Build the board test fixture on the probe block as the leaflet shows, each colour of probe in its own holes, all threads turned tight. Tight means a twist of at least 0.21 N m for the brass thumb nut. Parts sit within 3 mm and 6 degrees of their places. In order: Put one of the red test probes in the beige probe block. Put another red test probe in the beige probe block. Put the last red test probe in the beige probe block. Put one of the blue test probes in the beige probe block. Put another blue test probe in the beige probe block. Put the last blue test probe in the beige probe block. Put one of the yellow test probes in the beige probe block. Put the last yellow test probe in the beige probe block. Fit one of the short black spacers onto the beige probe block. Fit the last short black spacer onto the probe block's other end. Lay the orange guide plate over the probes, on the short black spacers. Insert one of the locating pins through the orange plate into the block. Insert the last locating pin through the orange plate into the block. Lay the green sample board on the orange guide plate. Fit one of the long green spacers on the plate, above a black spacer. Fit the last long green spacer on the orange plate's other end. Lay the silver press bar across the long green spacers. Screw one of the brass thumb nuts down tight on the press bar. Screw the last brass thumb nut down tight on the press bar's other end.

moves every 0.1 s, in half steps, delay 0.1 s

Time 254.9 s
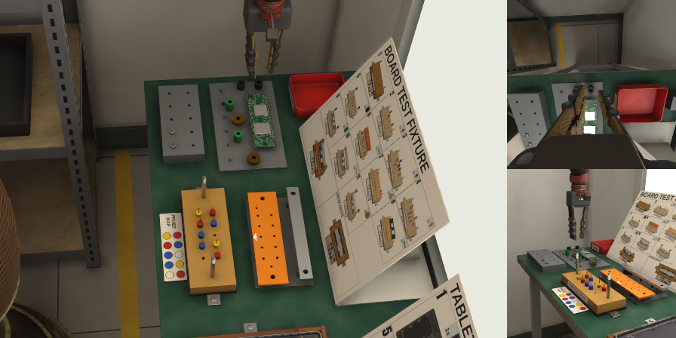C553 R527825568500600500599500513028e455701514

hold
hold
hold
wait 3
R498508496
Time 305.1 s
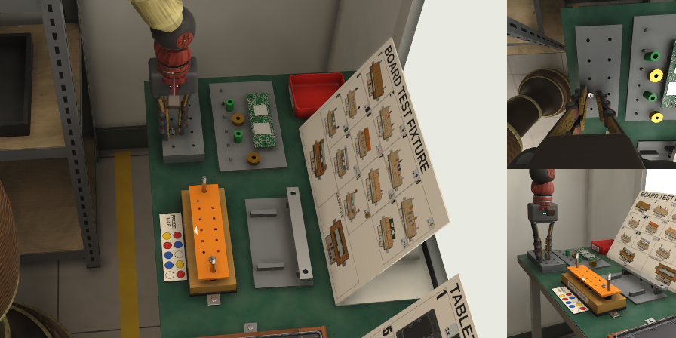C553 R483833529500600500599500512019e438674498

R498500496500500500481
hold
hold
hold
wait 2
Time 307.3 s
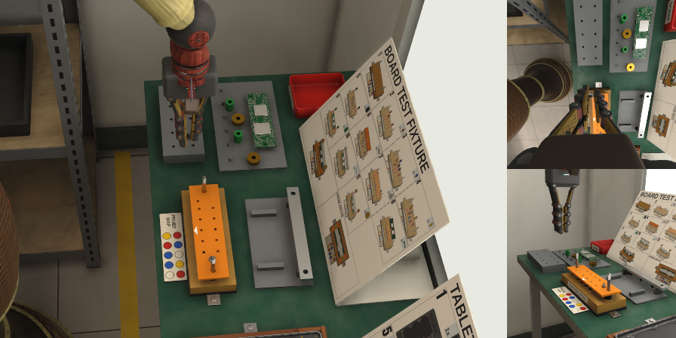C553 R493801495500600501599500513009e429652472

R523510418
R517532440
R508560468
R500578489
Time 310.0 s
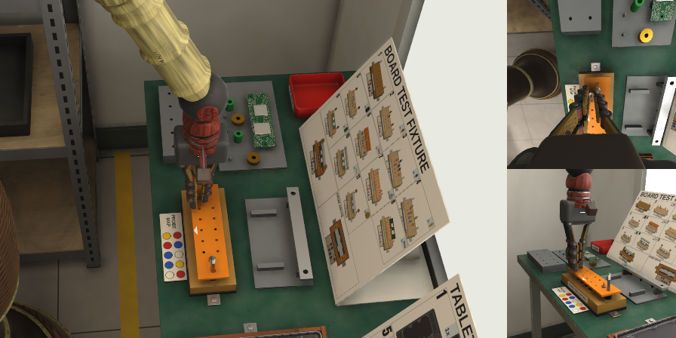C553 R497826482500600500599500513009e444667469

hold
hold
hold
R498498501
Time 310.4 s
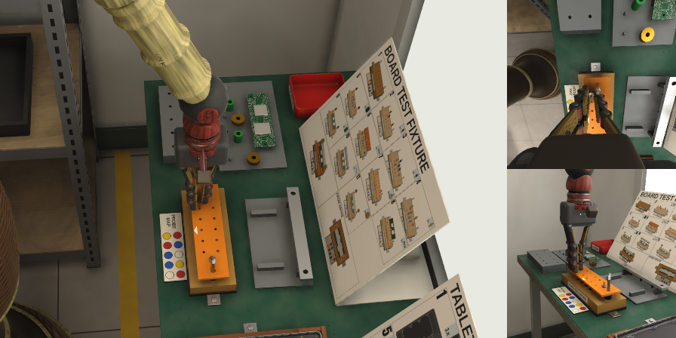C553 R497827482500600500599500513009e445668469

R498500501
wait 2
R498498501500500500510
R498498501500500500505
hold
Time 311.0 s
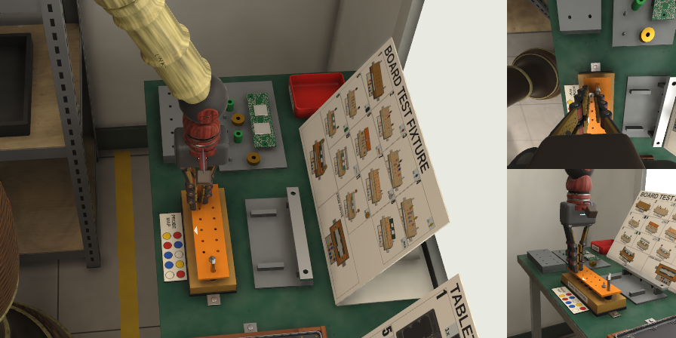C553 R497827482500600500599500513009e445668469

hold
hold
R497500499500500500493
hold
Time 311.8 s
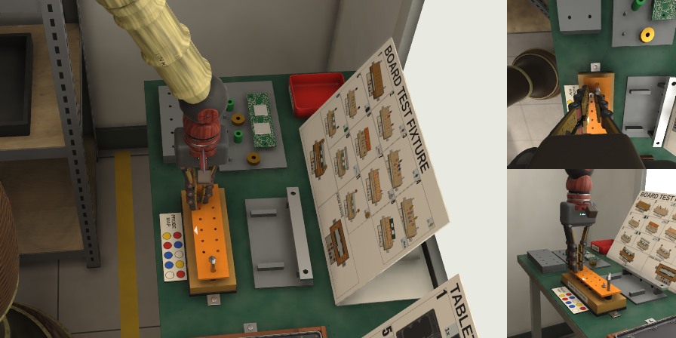C553 R498827482500600500599500513011e445668470

R497468499500500500503
R498442501
R496424502
R497426503
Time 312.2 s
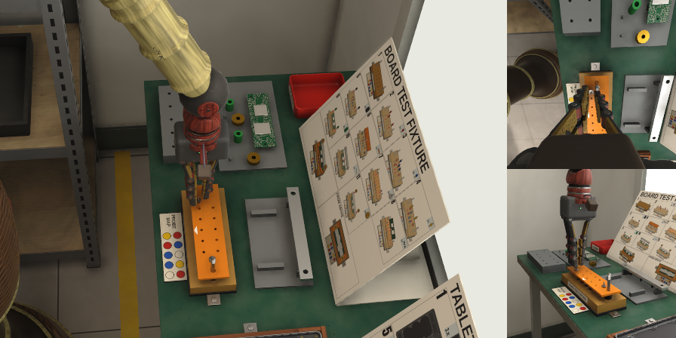C553 R498818482500600500599500513011e439660468

R503442507500500500540
R520464531500500500539
R536484556
R545500578
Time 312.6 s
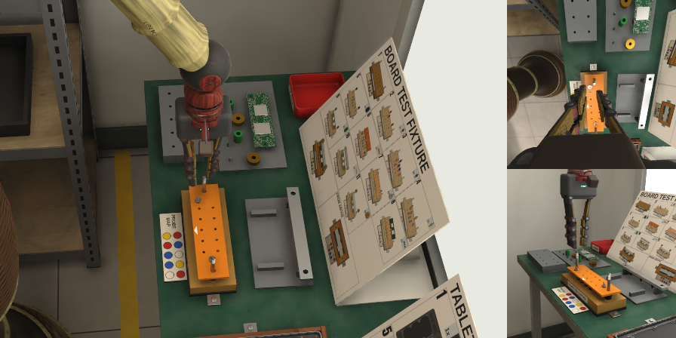C553 R500808487501600500599499513029e437658471

R552508589
R552512589
R552516589
R554520588
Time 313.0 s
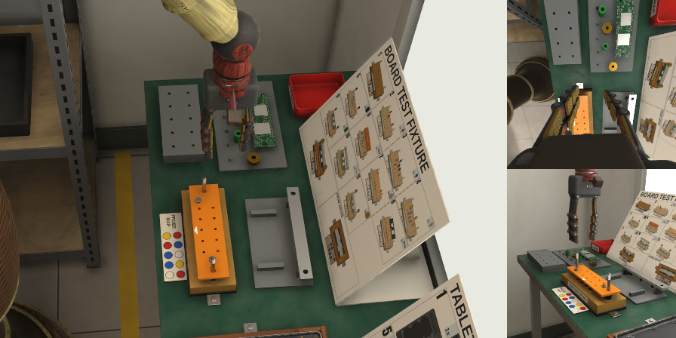C553 R512810506500600499599501513053e445667481

R554524588
R552528584
R549532581
R540532566
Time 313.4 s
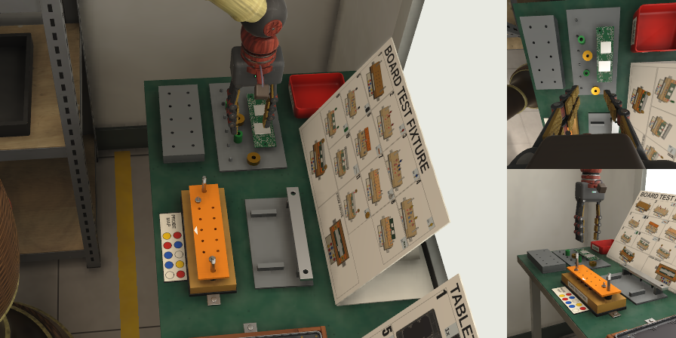C553 R524817525499600499599501513053e453680492

R529532551501502497500
R516526528
R504518509
R499508498
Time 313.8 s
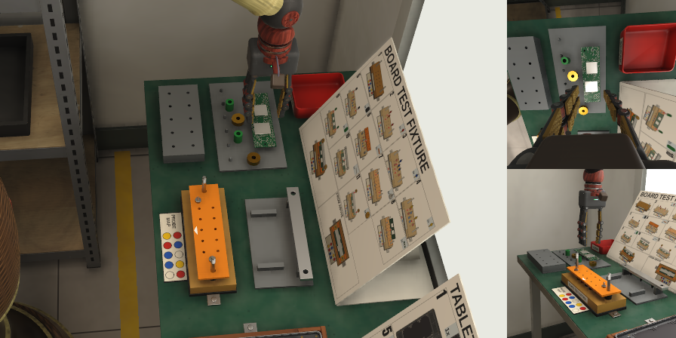C553 R529824535500600499599501512053e457689497

hold
hold
hold
hold
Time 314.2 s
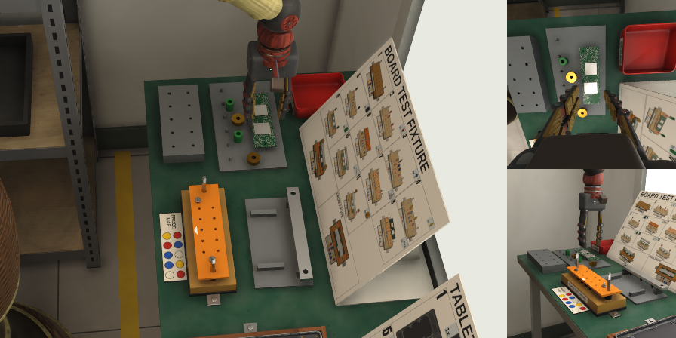C553 R529825535500600500599500512053e457689497

hold
hold
hold
hold
R499496498
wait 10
R497498499
hold
hold
hold
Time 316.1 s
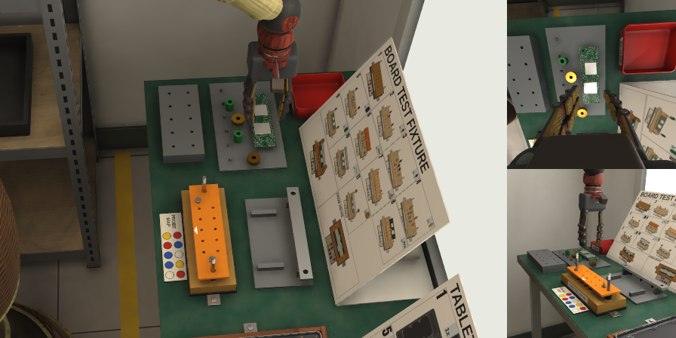C553 R529825535500600500599500512053e457689497

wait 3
R497508499
R498522496
R498534496
R499536498
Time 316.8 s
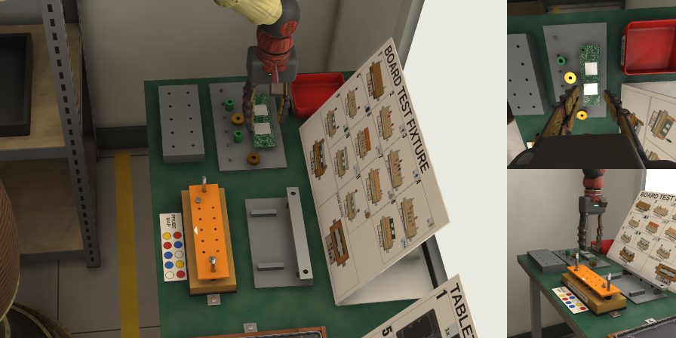C553 R530830534500600500599500512053e458692497

R498530501
R498520501
R497508499
hold
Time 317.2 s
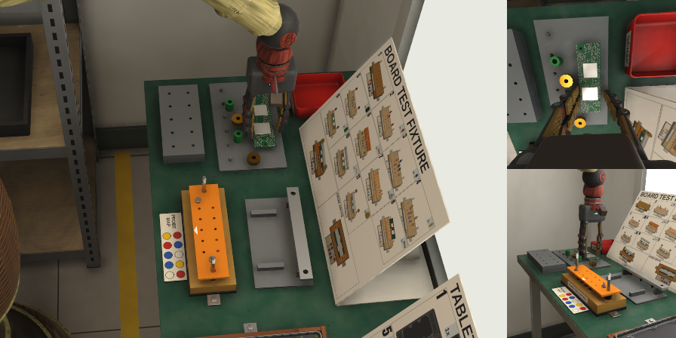C553 R529835535500600500599500512053e459696498

hold
R500496500500500500486
hold
hold
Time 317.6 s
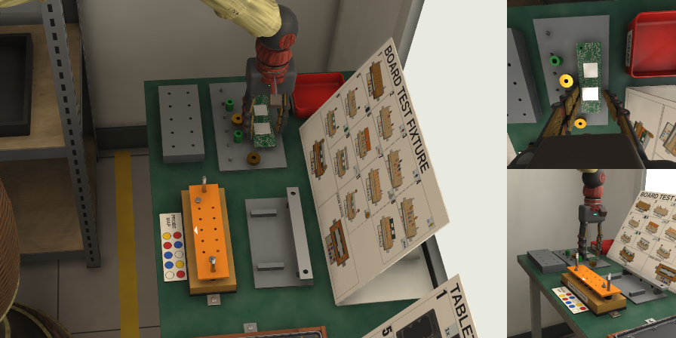C553 R530835535500600500599500512053e460696498

R497496499
hold
hold
hold
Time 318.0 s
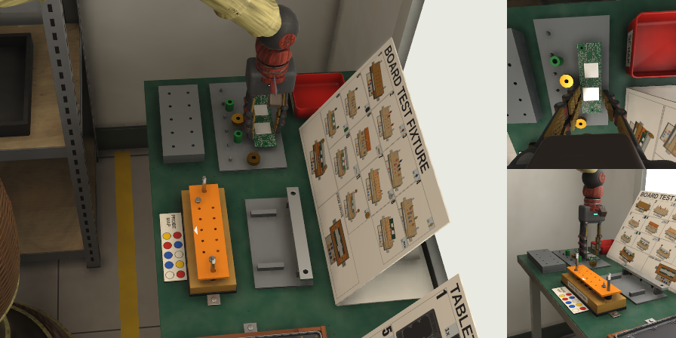C553 R529835535500600500599500512045e460696498

hold
R499496498502498499490
hold
R499496498500500500500
hold
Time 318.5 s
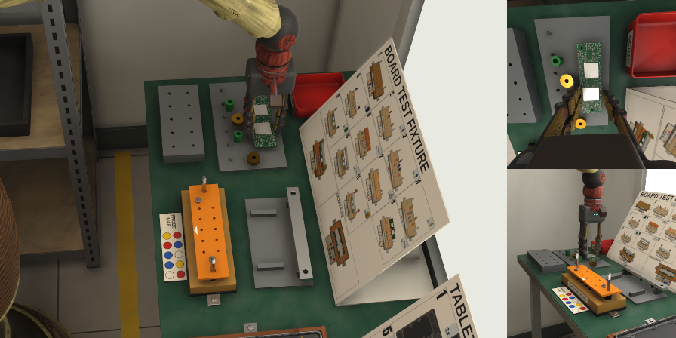C553 R529835535500600500599500512045e460696498

hold
hold
hold
R500484500
R500466500
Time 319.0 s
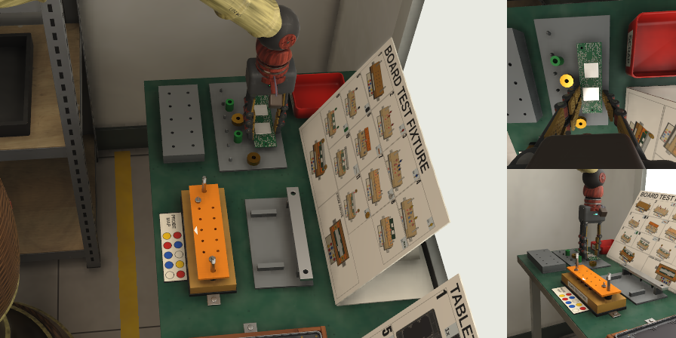C553 R530835535500600500599500512045e459696498

R497442499
R495424493
R489416474
R481418452
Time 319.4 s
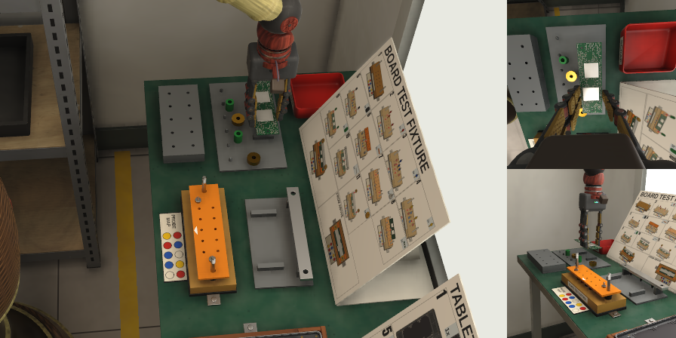C553 R529820532500600500599500512045e455685495

R474428431
R471438419
R468450411
R467456410
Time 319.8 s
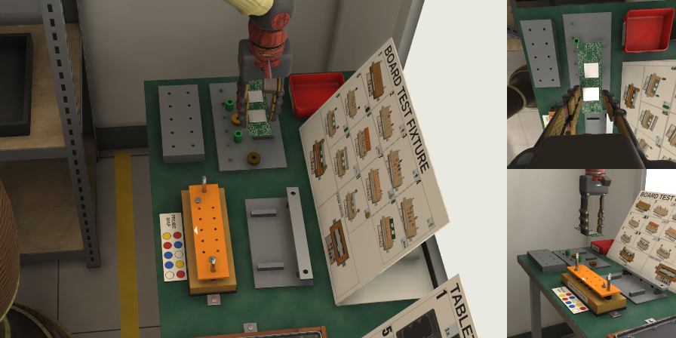C553 R523807516500600501599499512045e448670484

R466462408
R465468406
R465472404
R464476402
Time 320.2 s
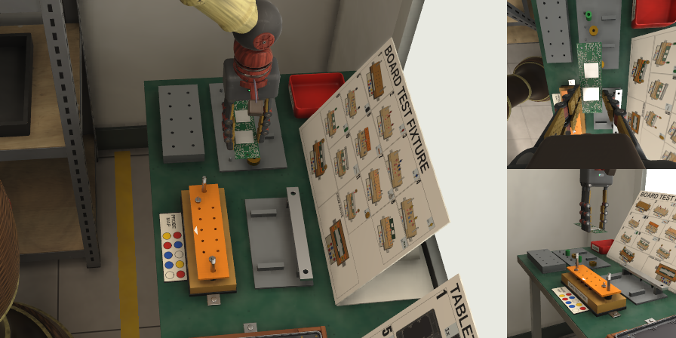C553 R516800495500600501599500512045e441660473

R462482403
R464486402
R464494402
R463506405
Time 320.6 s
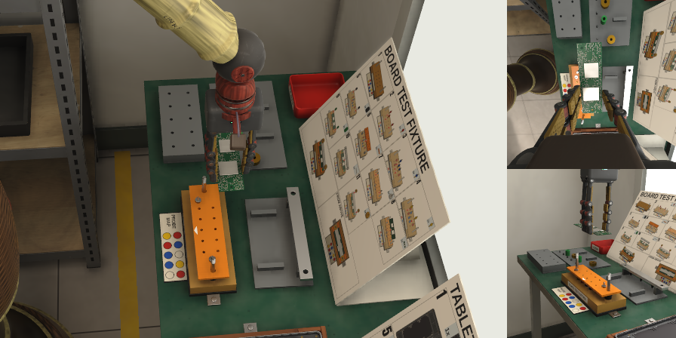C553 R509797473500600501599500512045e435654462

R468524416498498501500
R476542434
R484564463
R492578486
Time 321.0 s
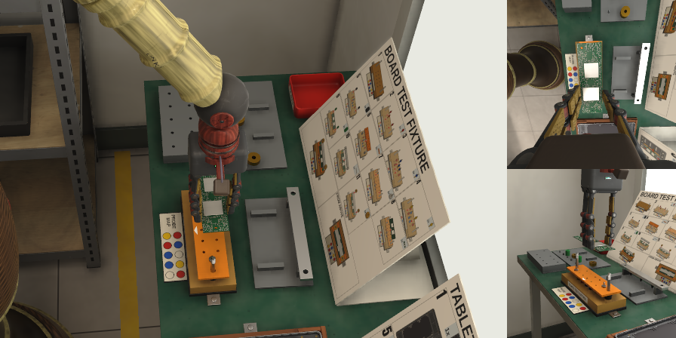C553 R504807459499600500599501513045e438657456

R497574497
R496562502
R496540502
R494524501
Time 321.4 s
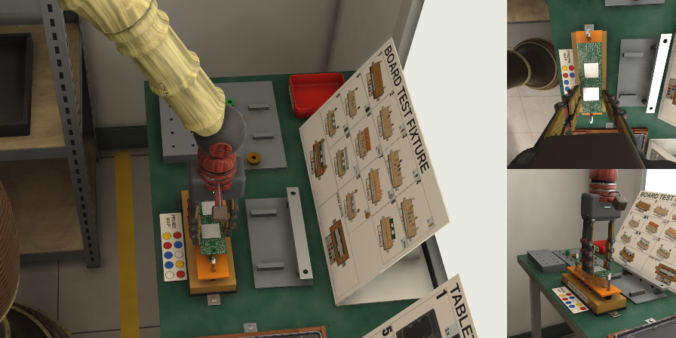C553 R504821459499600500599501513045e445665456

R497508499
hold
hold
hold
hold
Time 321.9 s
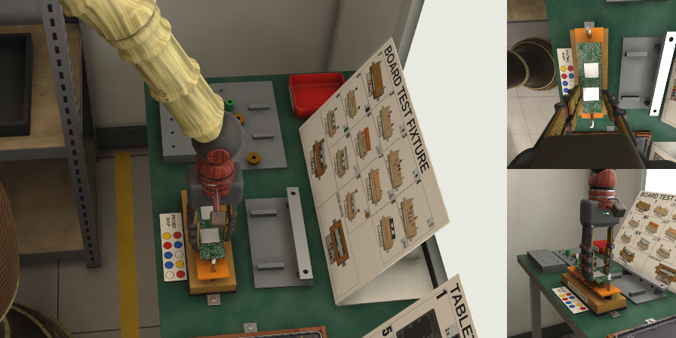C553 R504823459500600500599500513045e446666456

hold
R496496502
hold
hold
R498496501
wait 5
R496498500499502498500
R496498500497502499500
R497500499
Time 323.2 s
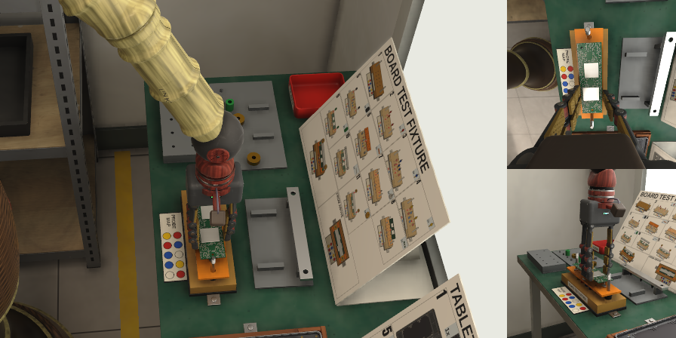C553 R503823459500600499599500512045e446666456

R498502501
R498504501
R498504501
hold
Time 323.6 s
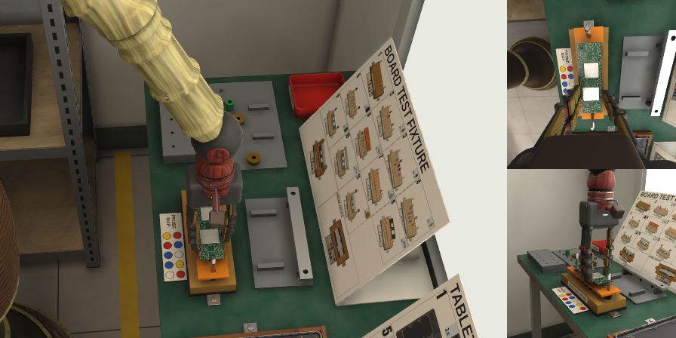C553 R504824459500600499599500512045e447667456

hold
hold
hold
R497502499
R497508499
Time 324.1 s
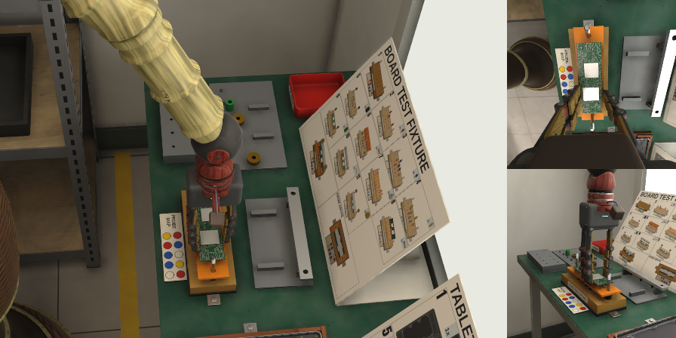C553 R504824459500600499599500512045e447668456

hold
hold
hold
R496496502
